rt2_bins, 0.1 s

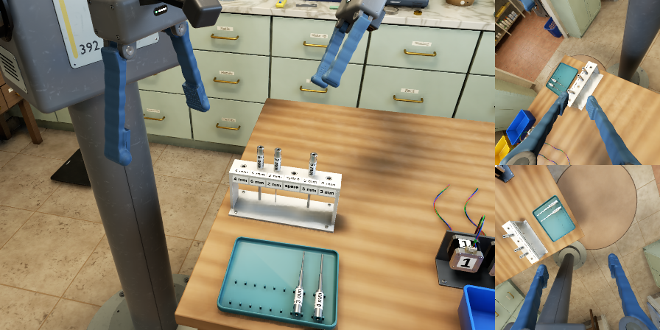R 400 -115 326, 0 0 -100, 19 -98 0, 124. L 381 258 257, 5 -65 -75, -76 47 -45, 38. Camera 777 -346 590, -56 56 -60, 71 70 -1

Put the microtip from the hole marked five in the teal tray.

0 128 128 128 128 128 128 0 128 126 122 117 131 137 178
